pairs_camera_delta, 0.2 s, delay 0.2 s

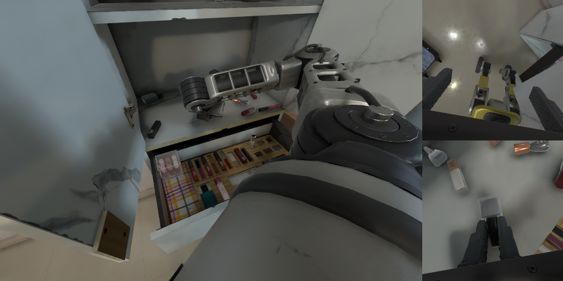R 0 -104 547, 19 2 98, 96 20 -19, 15. L -371 22 41, 1 70 72, 57 -59 57, 110. Base. Head -50 45. Camera 1314, 0 -71 -71

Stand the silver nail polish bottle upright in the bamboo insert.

R: position x=+47 y=-11 z=-25 rotation rx=-1.4 ry=-0.7 rz=+27.1 grip=-6 | L: position x=+0 y=+0 z=+0 | base forward=+0 left=+0 turn_left=+0.0 | head pan=+0.1 tilt=+0.0
